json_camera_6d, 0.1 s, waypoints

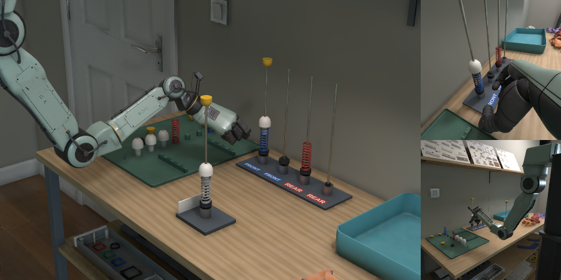R 80 -15 2115, 40 54 75, 76 26 -59, 25, tips 23 26 128, 22 87 130, 8 52 89, -13 49 80. Base. Camera 947, 1 -92 -40
{"arm": {"position": [0.080, -0.015, 2.115], "rotation": [0.508, -0.805, 0.306, 0.763, 0.257, -0.593], "gripper": 0.025, "thumb": [0.023, 0.026, 0.128], "index": [0.022, 0.087, 0.130], "middle": [0.008, 0.052, 0.089], "ring": [-0.013, 0.049, 0.080]}, "base": [0.000, 0.000, 0.000]}

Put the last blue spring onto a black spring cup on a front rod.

{"arm": {"position": [0.022, -0.045, 2.193], "rotation": [0.476, -0.815, 0.330, 0.796, 0.241, -0.555], "gripper": 0.025, "thumb": [0.023, 0.026, 0.128], "index": [0.023, 0.087, 0.131], "middle": [0.008, 0.052, 0.089], "ring": [-0.013, 0.049, 0.079]}, "base": [0.000, 0.000, 0.000]}
